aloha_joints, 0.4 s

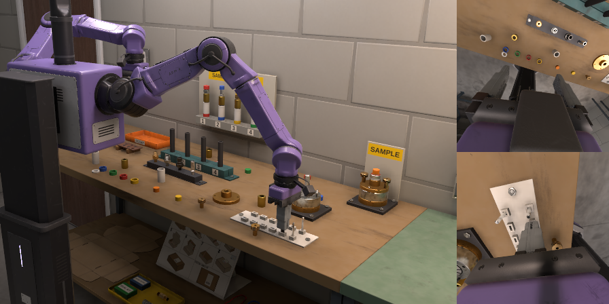R joints 153 52 -62 90 17 -39 -149, 199 -696 40, 0 0 -100, -99 16 0, 2. L joints 129 21 78 110 95 98 -127, 359 -4 307, 0 0 -100, 0 -100 0, 94. Torso joints 779. Base. Camera -957 -1215 646, 81 50 -30, 53 -85 2
[2.248, 0.370, 1.369, 1.923, 1.660, 1.718, -2.223, 1.00, 2.675, 0.900, -1.078, 1.574, 0.289, -0.684, -2.603, 0.02, 0.779, 0.000, 0.000, 0.000]

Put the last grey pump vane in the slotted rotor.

[2.248, 0.372, 1.369, 1.926, 1.660, 1.717, -2.223, 1.00, 2.712, 0.837, -1.108, 1.606, 0.305, -0.724, -2.588, 0.00, 0.779, 0.000, 0.000, 0.000]
